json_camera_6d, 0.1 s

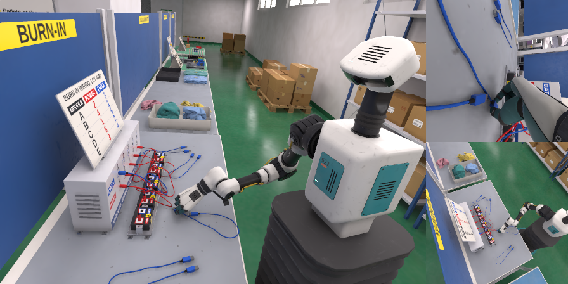R -145 290 1094, -61 50 62, -52 35 -78, 1, tips 15 35 124, 16 59 125, 7 44 64, -10 41 57, -21 41 52. Base. Camera 1619, 8 -89 -44
{"arm": {"position": [-0.145, 0.290, 1.094], "rotation": [0.603, 0.797, -0.046, -0.517, 0.345, -0.783], "gripper": 0.001, "thumb": [0.015, 0.035, 0.124], "index": [0.016, 0.059, 0.125], "middle": [0.007, 0.044, 0.064], "ring": [-0.010, 0.041, 0.057], "little": [-0.021, 0.041, 0.052]}, "base": [0.000, 0.000, 0.000]}

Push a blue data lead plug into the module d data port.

{"arm": {"position": [-0.145, 0.287, 1.094], "rotation": [0.604, 0.796, -0.046, -0.518, 0.347, -0.782], "gripper": 0.000, "thumb": [0.019, 0.065, 0.110], "index": [0.022, 0.030, 0.110], "middle": [0.007, 0.045, 0.063], "ring": [-0.011, 0.042, 0.056], "little": [-0.021, 0.041, 0.051]}, "base": [0.000, 0.000, 0.001]}
